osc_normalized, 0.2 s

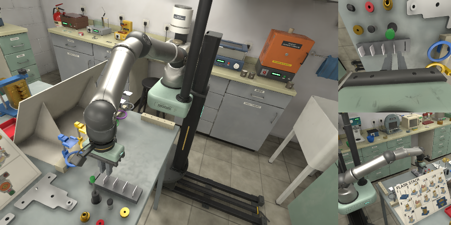R 51 694 78, 0 0 -100, 100 0 0, 14. Base. Camera -189 986 591, 18 -79 -58, -94 -32 14

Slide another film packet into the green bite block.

[-0.003, 0.024, -0.031, -0.007, 0.002, 0.000, 0.75, 0.000, 0.000, 0.000]
